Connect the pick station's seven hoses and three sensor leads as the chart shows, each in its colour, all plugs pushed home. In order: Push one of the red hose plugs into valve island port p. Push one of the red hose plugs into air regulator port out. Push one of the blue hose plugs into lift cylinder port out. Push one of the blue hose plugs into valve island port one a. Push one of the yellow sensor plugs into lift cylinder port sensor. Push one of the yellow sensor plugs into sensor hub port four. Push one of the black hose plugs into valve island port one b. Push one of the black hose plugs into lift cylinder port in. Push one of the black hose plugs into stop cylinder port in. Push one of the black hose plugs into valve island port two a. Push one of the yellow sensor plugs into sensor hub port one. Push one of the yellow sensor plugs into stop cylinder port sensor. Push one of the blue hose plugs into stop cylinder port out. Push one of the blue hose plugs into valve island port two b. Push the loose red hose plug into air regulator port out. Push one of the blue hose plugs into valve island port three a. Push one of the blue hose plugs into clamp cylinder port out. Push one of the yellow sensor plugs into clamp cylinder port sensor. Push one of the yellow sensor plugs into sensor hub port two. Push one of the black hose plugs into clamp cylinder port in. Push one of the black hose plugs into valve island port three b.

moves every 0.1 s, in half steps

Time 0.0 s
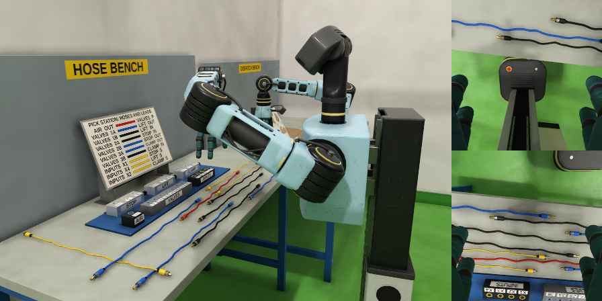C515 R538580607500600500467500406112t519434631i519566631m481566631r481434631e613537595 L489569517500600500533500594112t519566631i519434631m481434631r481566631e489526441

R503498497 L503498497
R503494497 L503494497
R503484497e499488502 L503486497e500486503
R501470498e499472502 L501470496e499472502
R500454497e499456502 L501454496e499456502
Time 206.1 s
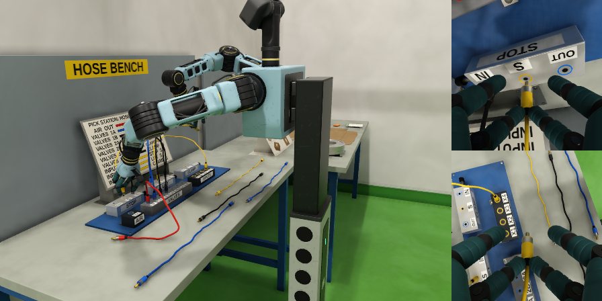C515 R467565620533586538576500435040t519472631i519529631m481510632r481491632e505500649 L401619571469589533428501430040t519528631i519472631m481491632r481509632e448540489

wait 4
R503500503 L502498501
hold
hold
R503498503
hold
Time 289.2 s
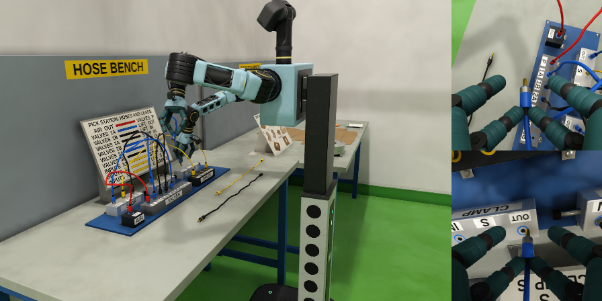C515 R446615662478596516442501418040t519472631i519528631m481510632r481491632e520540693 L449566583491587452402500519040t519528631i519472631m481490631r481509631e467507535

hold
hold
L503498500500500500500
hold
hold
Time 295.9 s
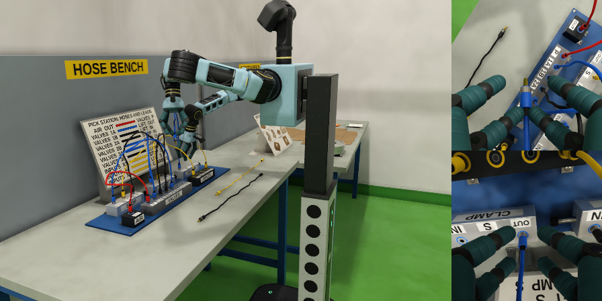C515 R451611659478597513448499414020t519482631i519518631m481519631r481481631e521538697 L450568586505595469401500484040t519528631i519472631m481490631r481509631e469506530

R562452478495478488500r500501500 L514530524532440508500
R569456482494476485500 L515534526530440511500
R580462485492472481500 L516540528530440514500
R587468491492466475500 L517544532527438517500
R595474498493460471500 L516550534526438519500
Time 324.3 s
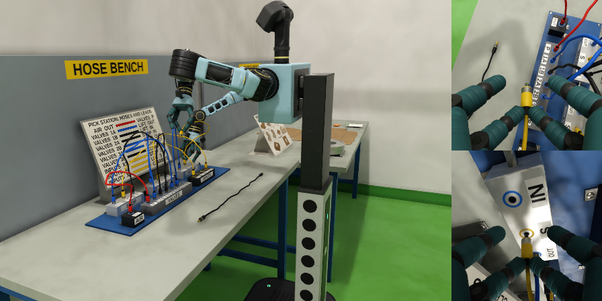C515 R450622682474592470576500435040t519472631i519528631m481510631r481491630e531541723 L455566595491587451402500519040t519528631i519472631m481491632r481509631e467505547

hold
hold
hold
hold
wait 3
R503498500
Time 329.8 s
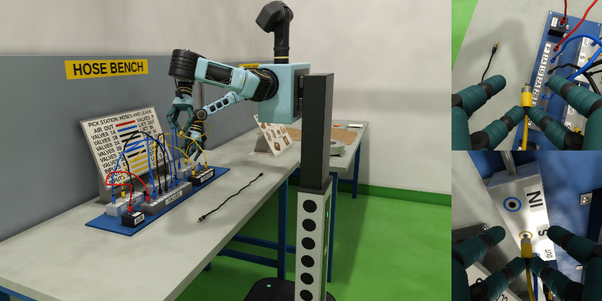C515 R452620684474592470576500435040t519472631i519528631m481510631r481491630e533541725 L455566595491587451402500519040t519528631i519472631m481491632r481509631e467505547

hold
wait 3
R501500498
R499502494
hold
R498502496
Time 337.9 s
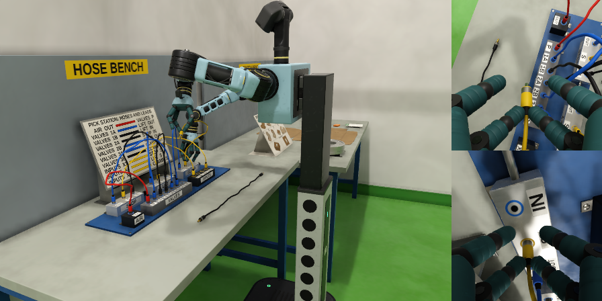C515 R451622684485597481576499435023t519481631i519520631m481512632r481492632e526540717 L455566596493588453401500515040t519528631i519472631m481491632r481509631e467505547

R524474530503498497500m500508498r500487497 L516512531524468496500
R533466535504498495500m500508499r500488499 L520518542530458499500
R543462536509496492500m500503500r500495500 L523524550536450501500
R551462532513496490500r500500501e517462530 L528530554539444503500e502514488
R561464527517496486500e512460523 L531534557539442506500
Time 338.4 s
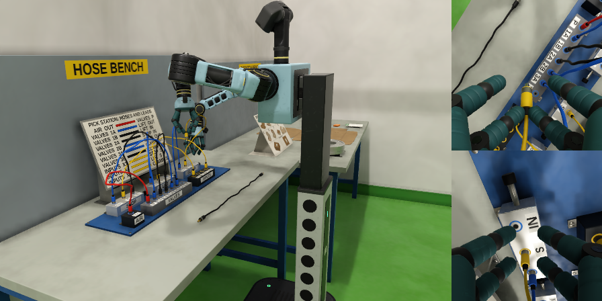C515 R459615691490599487577499437020t519482631i519518631m481518631r481481631e531534724 L459571606505597474402500481040t519528631i519472631m481491632r481509631e467508545

R570468522521496484500e510458519 L531540559538442511500
R577470519525494479500 L533544561537442512500
R585474516530494476500 L533550564536440516500
R592478514533494473500 L532554565534440518500
R602484511538494469500 L532560568532440521500
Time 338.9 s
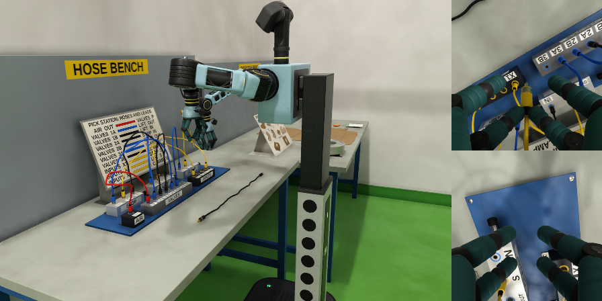C515 R476609695505600506580500440020t519482631i519518631m481518631r481482631e534526728 L466582620499600501419500441040t519528631i519472631m481491632r481509631e467511544

R611488513544492469500 L532566571529442524500
R621494514549490465500e481474482 L534570572527442527500e475516565
R629502516553490464500 L531574572524444528500e471522582
R631510517557490462500 L528578567521448528500e474530601
R628518520560490461500 L522580562518454525500
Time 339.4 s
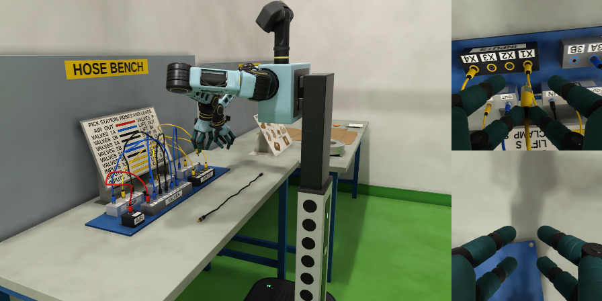C515 R503609699527586543584501445020t519482631i519518631m481518631r481482631e531520725 L471598636477596512451499413040t519528631i519472631m481491632r481509631e462516559

R622526525560490461500 L517578555515462523500
R615530527562490463500 L512578549510468519500
R598534529559492466500 L505574541509474515500
R580534529554492469500 L500570531505480509500
R558530524544494474500 L498558522503486505500
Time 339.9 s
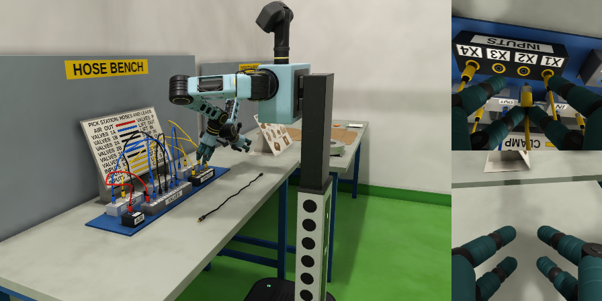C515 R524615706541552575587501451020t519482631i519518631m481518631r481482631e523530715 L471614645464592511471500404040t519528631i519472631m481491632r481509631e460527578

R539524519535496480500 L497546513502492504500
R523516513521498487500 L496528507
R512508507511500493500 L500514503
L500504500
hold
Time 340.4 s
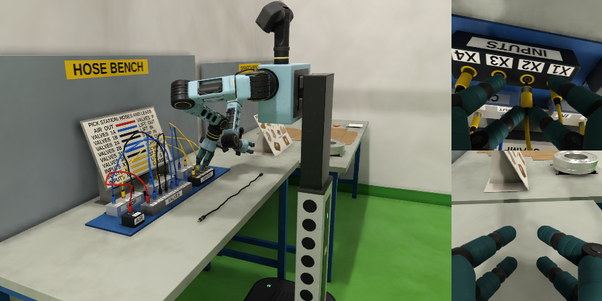C515 R528618709544539581588500452020t519482631i519518631m481518631r481482631e521538710 L471619647462592511473500404040t519528631i519472631m481491632r481509631e461532581

hold
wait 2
L503500500498500496500
L502500501496500492500
L500500500495500491500
L500500500495500491500
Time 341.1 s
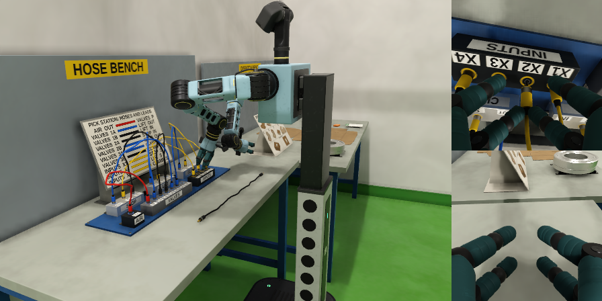C515 R528618709544539581588500452020t519482631i519518631m481518631r481482631e521538710 L471619647465593509473500404040t519528631i519472631m481491632r481509631e461532581

L500500500495500491500
L500500500496500489500
hold
hold
hold
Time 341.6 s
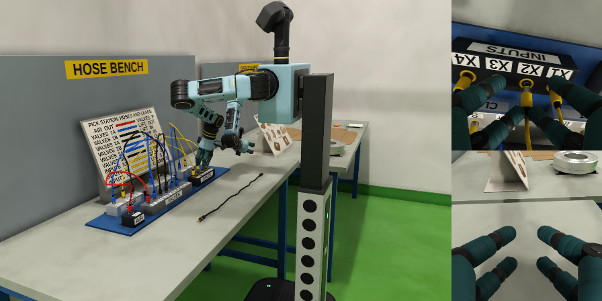C515 R528618709544539581588500452020t519482631i519518631m481518631r481482631e521538710 L471619647471596507473499404040t519528631i519472631m481491632r481509631e461532580

L497502500
L494506501e501496506
L494508501
L494506501
L496504502
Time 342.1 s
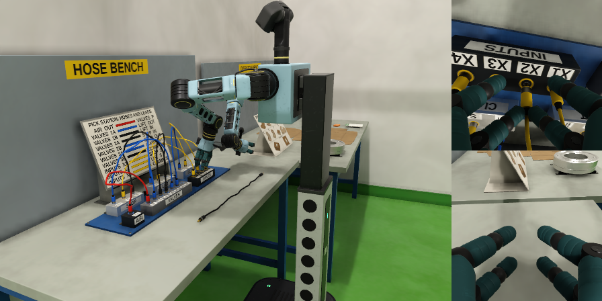C515 R528618709544539581588500452020t519482631i519518631m481518631r481482631e521538710 L469621647471596507473499404040t519528631i519472631m481491632r481509631e461531581

L496504502
L497504500
L497506500
L498506499
L501506498
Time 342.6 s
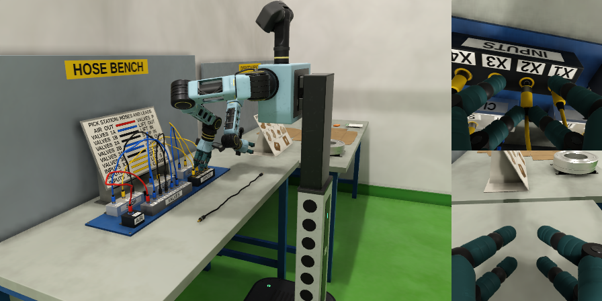C515 R528618709544539581588500452020t519482631i519518631m481518631r481482631e521538710 L468621647471596507473499404040t519528631i519472631m481491631r481509631e461532581

hold
hold
hold
L507504498
L511504496
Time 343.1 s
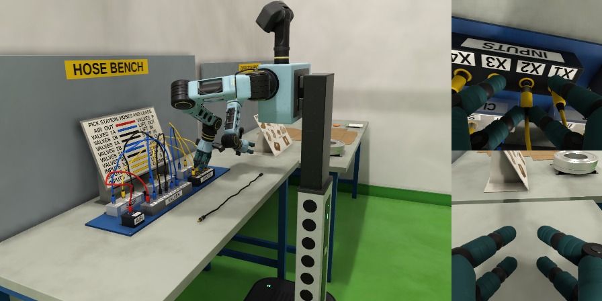C515 R528618709544539581588500452020t519482631i519518631m481518631r481482631e521538710 L468622647471595507473499404040t519528631i519472631m481491631r481509631e461532581

L514504496
L512506495
L511510496
L505514497
L504518498
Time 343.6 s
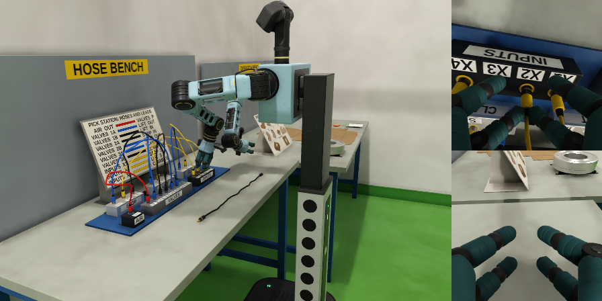C515 R528618709544539581588500452020t519482631i519518631m481518631r481482631e521538710 L470622647471595507473499404040t519528631i519472631m481491631r481509631e461533581

L501520498
L501524498
L500524497m500505498r500495498
Lm500508497r500493497
Lm500510496r500490496
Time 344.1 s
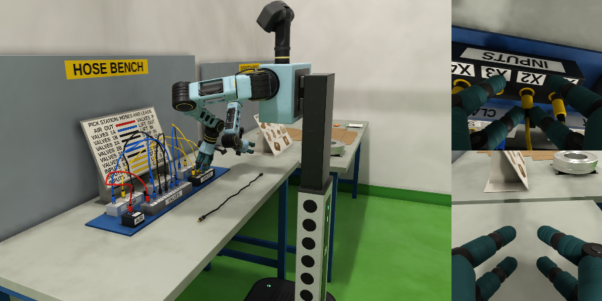C515 R528618709544539581588500452020t519482631i519518631m481518631r481482631e521538710 L470624647470595508473499404040t519528631i519472631m481491631r481510631e461534582

L501512498m500512495r500487495
L501506498m500514495
L501500498r500487496
L501494498
hold
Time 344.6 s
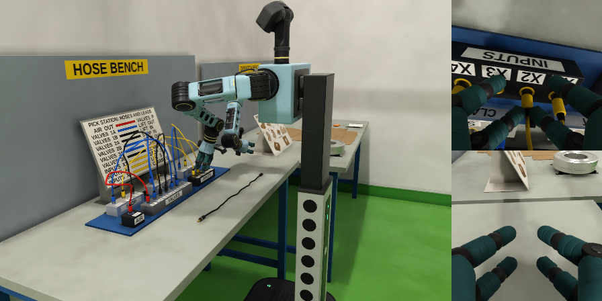C515 R528618709544539581588500452020t519482631i519518631m481518631r481482631e521538710 L470623647471595507473499404040t519528631i519472631m481491631r481510631e461534581

hold
Lm500504498r500493497
Lm500507496r500490495
Lm500509495r500487494
Lt500494500i500506500m500501500r500499500
Li500510500
Lt500494500i500505500m500501500
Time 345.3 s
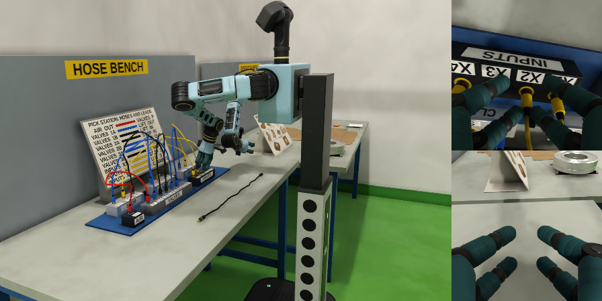C515 R528618709544539581588500452020t519482631i519518631m481518631r481482631e521538710 L470623647471596507473499404030t519523631i519478631m481489632r481511632e461533581

Lt500494500i500505500
L503496497i500503500m500492499r500508499
R500500497 L511482493500504497500m500491499r500509499
R501502496502500501500 L521462487498510496500i500502500m500491499r500509499
R499502494 L534444474495522488500m500496500r500504500
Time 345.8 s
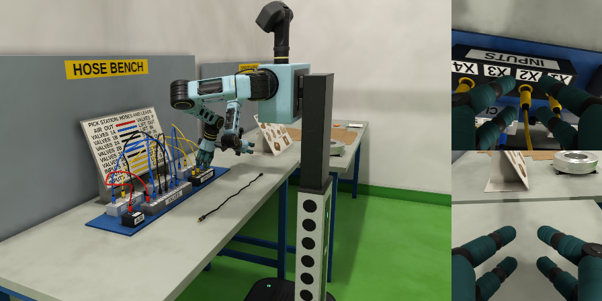C515 R528618708544539581588500452020t519482631i519518631m481518631r481482631e521538710 L472619645473596507470499405021t519518631i519481631m481481631r481519631e461532580

R502504494 L544434459490534481500m500499500r500501500
R501504496 L540440445485544474500m500501500r500499500
R503506497 L534452437480552471500e500454443
R503506500 L522468435476556470500
R503506503499498502500 L514480436474556468500
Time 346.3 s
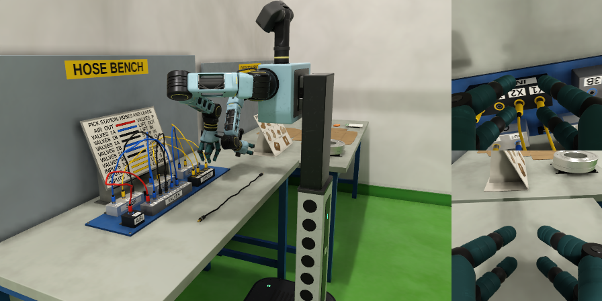C515 R528619708544539581588501452020t519482631i519518631m481518631r481482631e521539709 L480609633493600501438497421020t519518631i519482631m481482631r481518631e460522568

L507490438472556472500
R502504504 L501498439469556472500
R503504503498498499500 L498504439466556475500
R503506503 L494508441465554476500
R502506501 L492512444462554480500
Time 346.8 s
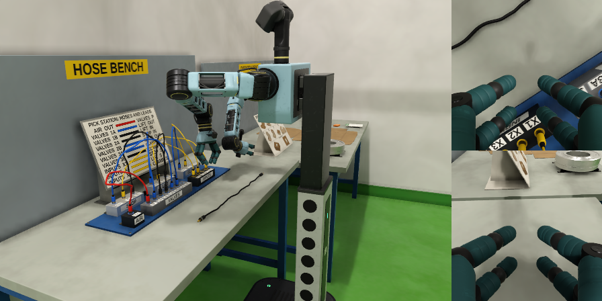C515 R528620708543539581589500453020t519482631i519518631m481518631r481482631e521539709 L479609620508597478412497453020t519518631i519482631m481482631r481518631e460521565

R500504503 L488514446460554483500
R500504503 L486518447457554486500
R502504504 L485520446456552487500e500512560
R503506503e497500495 L484522450454552490500e501512565
Re497500495 L481524451453552495500e504516571
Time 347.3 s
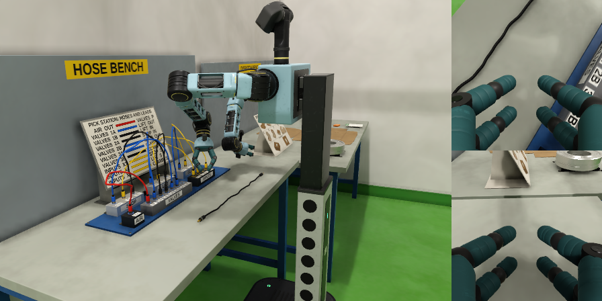C515 R528622709543539581589500454020t519482631i519518631m481518631r481482631e521540709 L476613608503584446400498492020t519518631i519482631m481482631r481518631e460523574

R502504501 L481526454452552499500
R500504500 L480528455452550502500
R501504498 L479530459451548506500
R503504497 L479532462451548509500
L480532468453544513500
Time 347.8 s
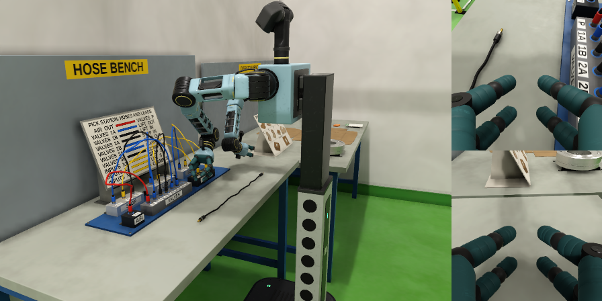C515 R528623709543539581589500454020t519482631i519518631m481518631r481482631e521540708 L470619598477560423404500528020t519518631i519482631m481482631r481518631e463530589

R503502497 L482530475456538516500
R503502497 L484524484465530515500
L488518490473522511500
R503500497 L494510495484514507500
hold
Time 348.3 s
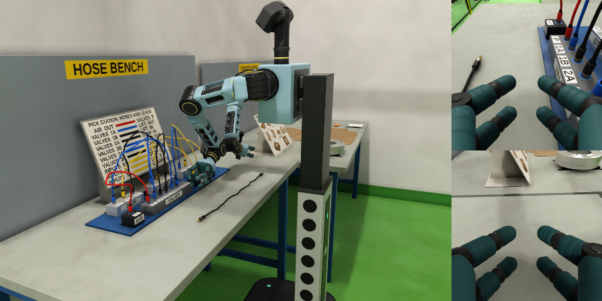C515 R528623709543539581589500454020t519482631i519518631m481518631r481482631e521541708 L467623595459539418411501545020t519518631i519482631m481482631r481518631e468540600

L501502498
hold
L501500498
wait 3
L501498498
hold
hold
B498503500
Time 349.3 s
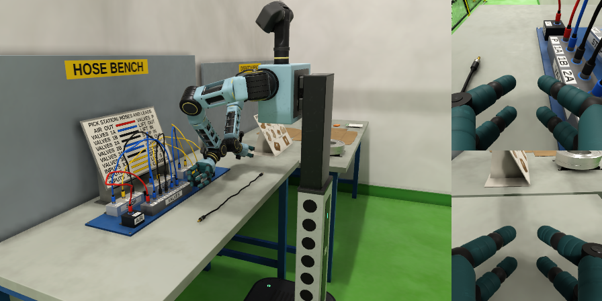C515 R528623709543539581589500454020t519482631i519518631m481518631r481482631e520541708 L466623595458539418411500546020t519518631i519482631m481482631r481518631e468540600

B491511500
B481522499
B472533499
R506494487503500500500 B465541499
B461546499
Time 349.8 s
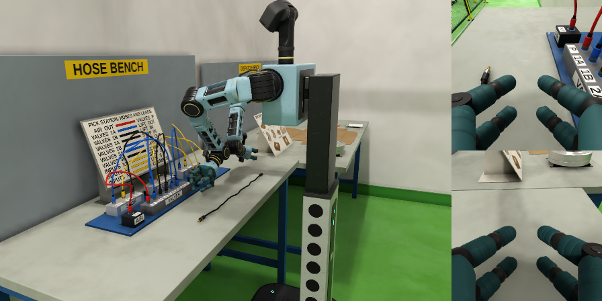C515 R532623693543539581588500453020t519482631i519518631m481518631r481482631e525541692 L471623580458539418411500546020t519518631i519482631m481482631r481518631e472540584

L500500497 B460547499
B463544499
B469537499
B477527499
B486516499
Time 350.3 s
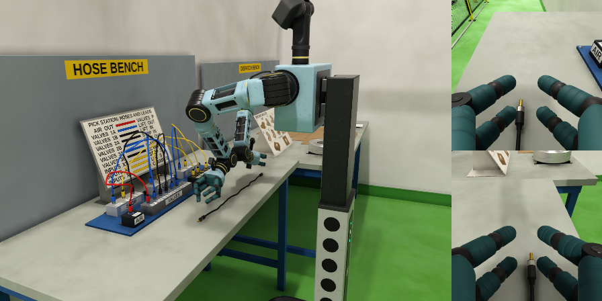C515 R539623666543538581588500453020t519482631i519518631m481518631r481482631e532541666 L477623553458539418411500546020t519518631i519482631m481482631r481518631e479540559

hold
hold
hold
hold
hold
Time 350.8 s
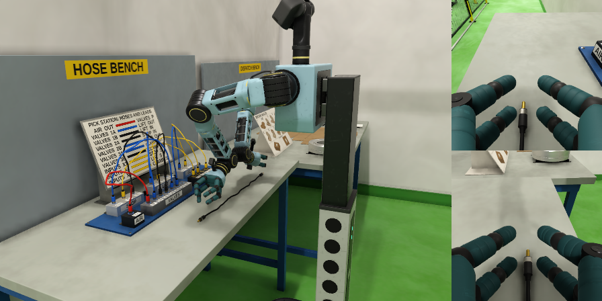C515 R540623666544539581588500453020t519482631i519518631m481518631r481482631e532541664 L477623553457539418411501546020t519518631i519482631m481482631r481518631e479540557

R505508497 L505512491
R506524505 L505526494
R507542511500502500500 L505544497502502501500
R505550512 L505552497
R505550507 L505554497
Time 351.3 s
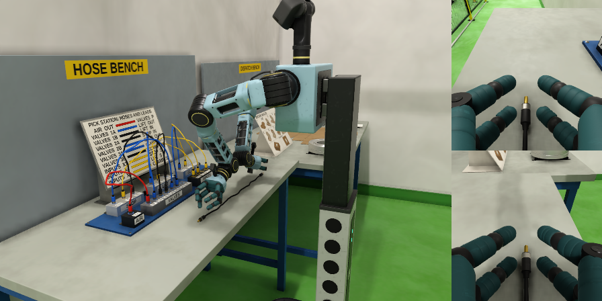C515 R541629667545538581588500452020t519482631i519518631m481518631r481482631e533546663 L478629552457539419412500547020t519518631i519482631m481482631r481518631e481545558

R503546503 L504548495
R504536498 L503538497e512536495
R501528498 L501526498e507530488
L501514498
hold
